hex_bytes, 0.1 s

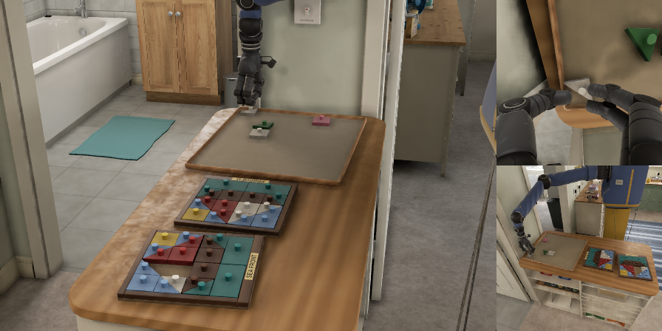R -3 730 2108, -1 100 0, -42 0 -91, 22, tips 0 -23 159, 15 22 160, -15 22 160. Base. Camera 777, -1 42 91, 100 2 0

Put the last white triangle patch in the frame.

800802836800800800E3C8008378058007CF8008007C8802800800800
